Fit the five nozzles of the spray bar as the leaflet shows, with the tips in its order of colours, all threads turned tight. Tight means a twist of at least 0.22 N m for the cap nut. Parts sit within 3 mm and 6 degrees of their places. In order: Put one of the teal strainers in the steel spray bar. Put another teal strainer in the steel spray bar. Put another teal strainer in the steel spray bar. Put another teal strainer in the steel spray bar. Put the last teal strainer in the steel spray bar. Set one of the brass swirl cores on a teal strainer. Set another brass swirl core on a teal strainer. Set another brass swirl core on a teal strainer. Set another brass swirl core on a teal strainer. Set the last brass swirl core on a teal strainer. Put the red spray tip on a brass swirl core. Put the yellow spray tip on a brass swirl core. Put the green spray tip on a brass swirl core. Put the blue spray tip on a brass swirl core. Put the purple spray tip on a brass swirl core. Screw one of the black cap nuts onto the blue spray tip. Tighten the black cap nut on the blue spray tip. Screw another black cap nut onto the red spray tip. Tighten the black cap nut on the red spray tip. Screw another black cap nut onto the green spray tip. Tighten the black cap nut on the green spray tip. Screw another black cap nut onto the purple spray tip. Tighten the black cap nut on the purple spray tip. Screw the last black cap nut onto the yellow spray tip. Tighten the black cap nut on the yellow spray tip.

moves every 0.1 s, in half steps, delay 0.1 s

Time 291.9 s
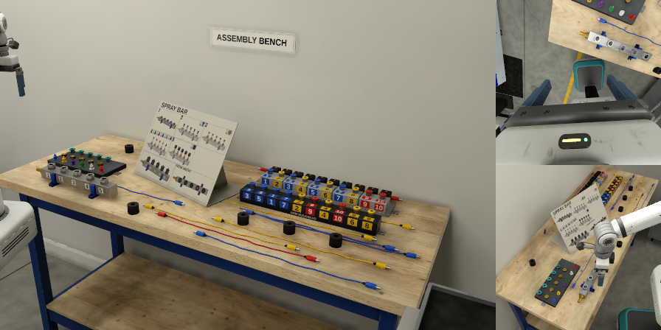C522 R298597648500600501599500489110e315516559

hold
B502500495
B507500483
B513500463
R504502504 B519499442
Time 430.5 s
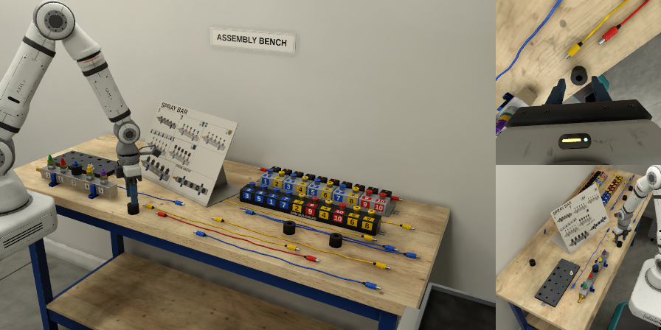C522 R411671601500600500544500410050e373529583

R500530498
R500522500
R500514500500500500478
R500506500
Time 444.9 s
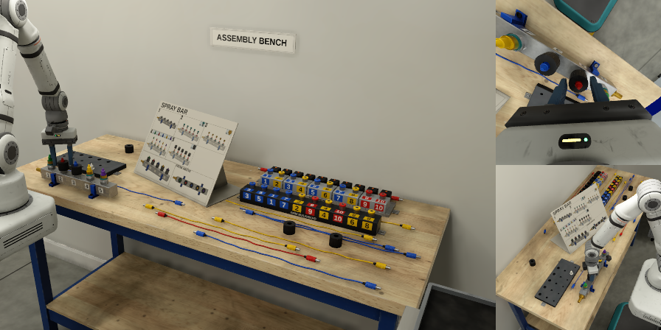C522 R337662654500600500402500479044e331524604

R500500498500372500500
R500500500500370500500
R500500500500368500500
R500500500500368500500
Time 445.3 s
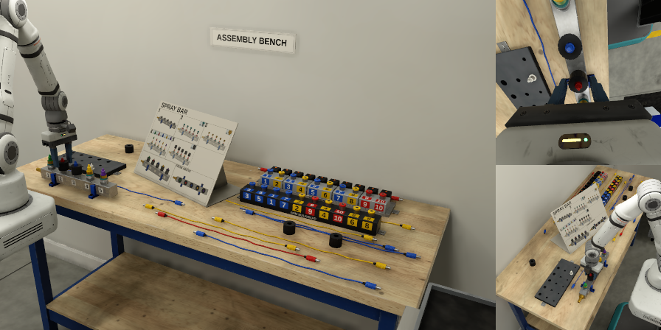C522 R337662654500600500453500412044e331524604

R500500500498370500500
R500500500498370502500
R500500500500370502500
R500500500500370502500
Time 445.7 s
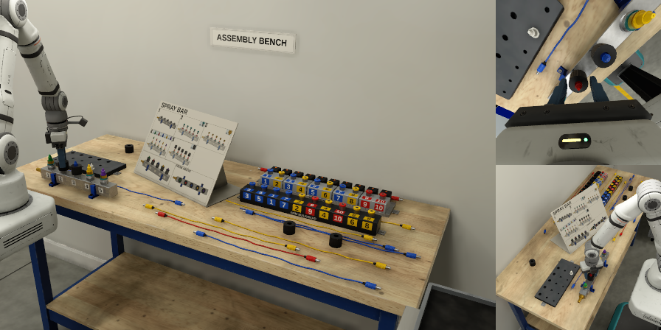C522 R337662654500600500540500408044e331524604

R500498500500370500500
R500500500500368500500
R500500500500368500500
R500500498500370500500
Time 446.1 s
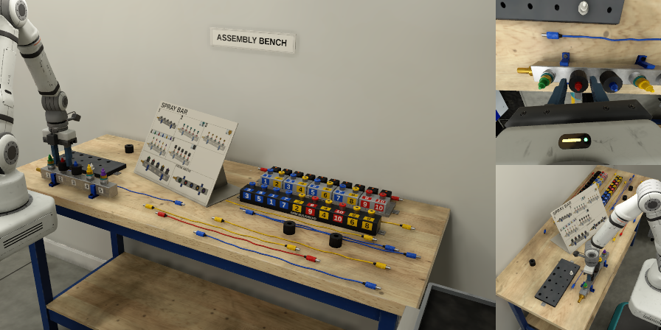C522 R337662654500600500593500464044e331524604

R500500500500370500500
R500500500500370502500
R500500500500370502500
R500498500500370500500
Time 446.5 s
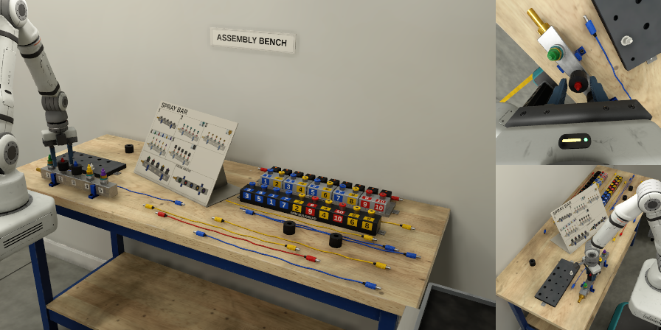C522 R337662654500600500580500559044e331524604

R500498500500370500500
R500500500500396500484
R500500500500444500500
R500500500500482500500
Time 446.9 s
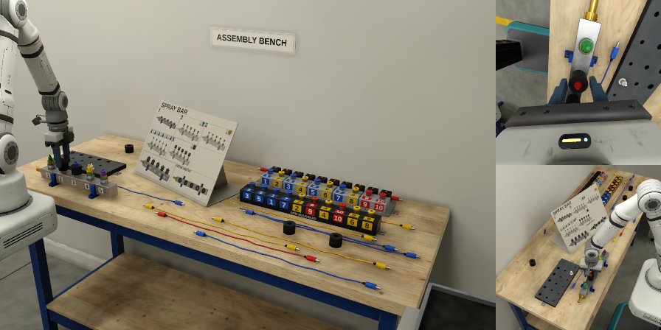C522 R337662654500600500515500599038e332524604

hold
hold
hold
R500498500500528500490
R500498500500576500500
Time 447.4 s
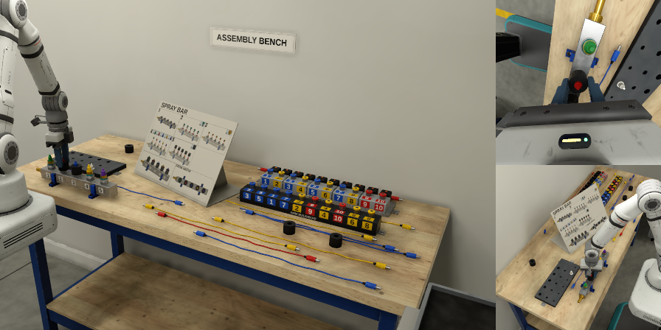C522 R337662654500600500512500599035e331524604

R500500500500614500500
R500500500500628498500
R500500500500630498500
R500498500500630498500
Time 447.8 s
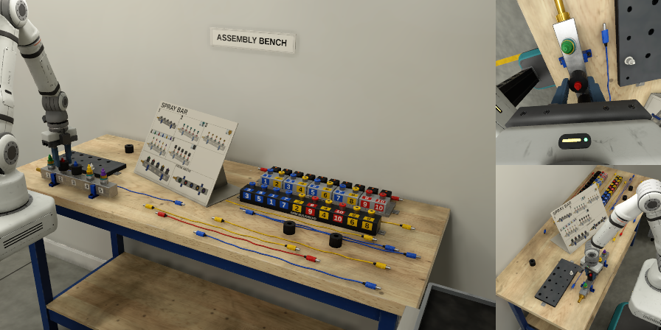C522 R337662654500600500562500579035e332524604

R500498500500630498500
R500498500500630498500
R500498500500630498500
R500498500500632498500
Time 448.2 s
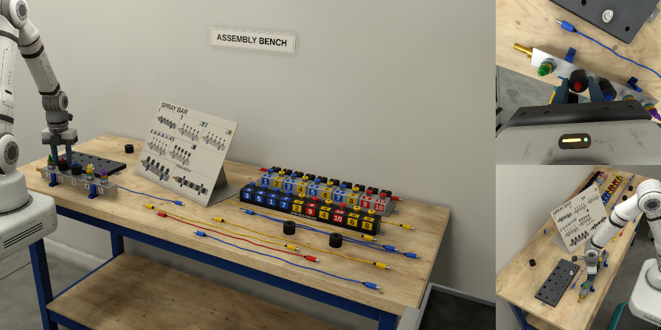C522 R337662654500600500599500490035e332525604

R500498500500632498500
R500498500500630498500
R500498500500630498500
R500498500500630498500
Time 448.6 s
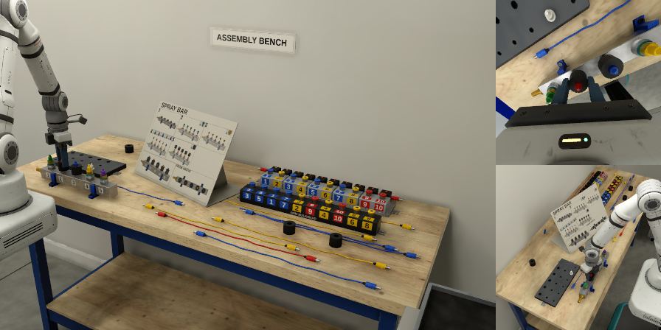C522 R337662654500600500554500416035e332524604

R500498500500632500500
R500498500500632500500
R500498500500630500500
R500498500500630500500
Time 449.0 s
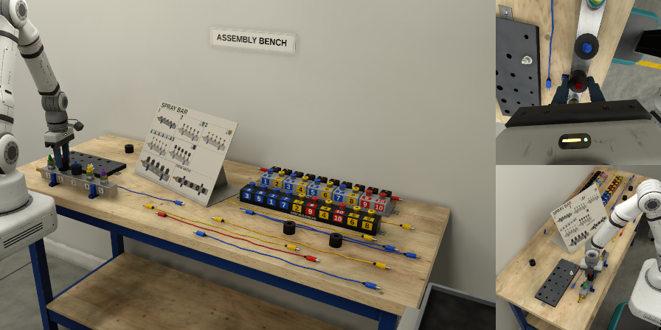C522 R337662654500600500468500405035e331524604

R500498500500630500500
R500498500500632500500
R500498500500604500500
R500498500498556500500
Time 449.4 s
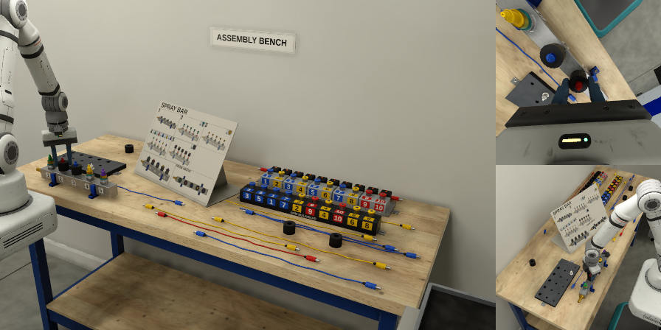C522 R337662654500600500406500466035e332525604

hold
R500498500500502500500
hold
hold
R500498500500500500510
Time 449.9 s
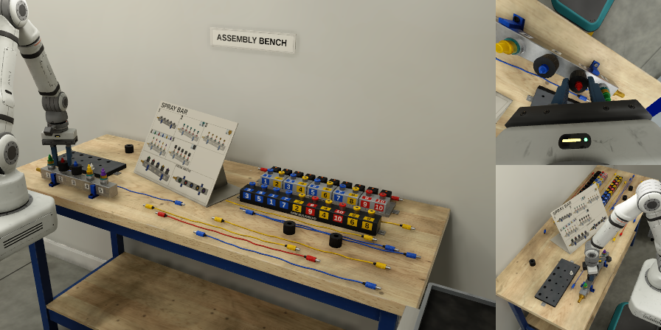C522 R337662654500600500400500490035e332525605

R500498500500500500509
hold
hold
R500498498500492500500
R500498498500450500500
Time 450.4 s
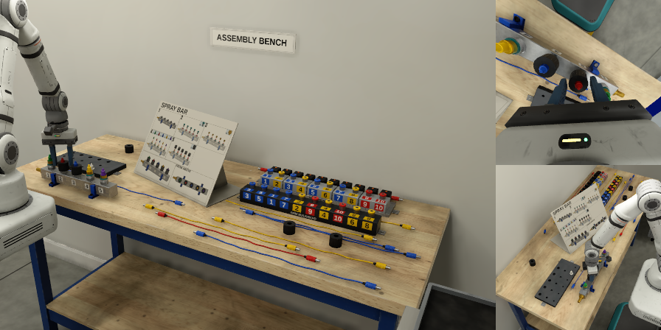C522 R337662654500600500400500490044e332525604

R500500500500404500500
R500500500500376500500
R500500500500370500500
R500500498500370500500
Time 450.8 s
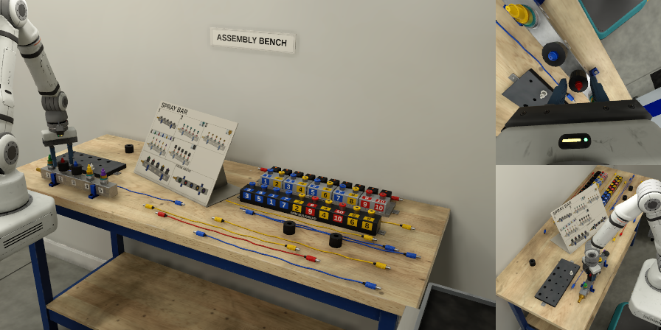C522 R337662654500600500420500441044e331524604

R500500500500370502500
R500500500500370502500
R500500500500370500500
R500500500500370500500
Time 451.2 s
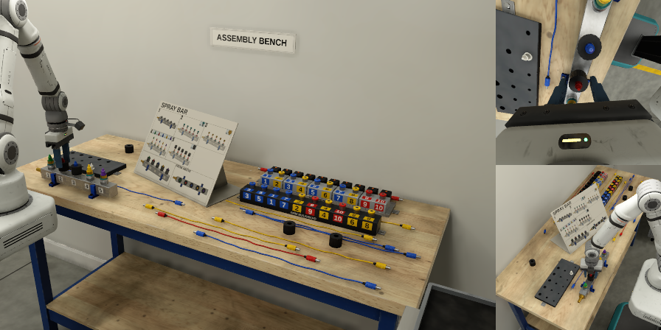C522 R337662654500600500496500400044e332524604

R498498500500370500500
R500498500498370500500
R500500498500368500500
R500500500500368502500
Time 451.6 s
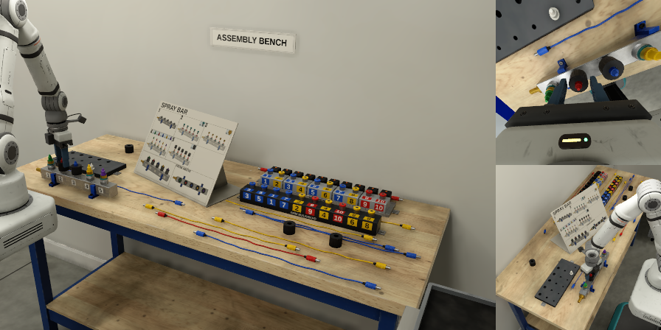C522 R337662654500600500576500434044e331524604

R500500500500370502500
R500500500500370500500
R500500500500370500500
R500500500500370500500
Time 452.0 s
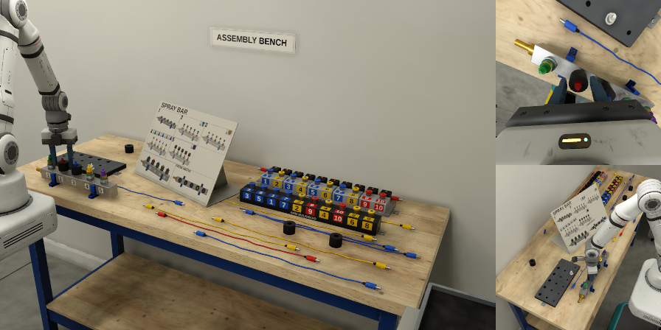C522 R337662654500600500598500518044e331524604

R500498500500370500500
R500500500500368500500
R500500500500376500484
R500500500500420500500
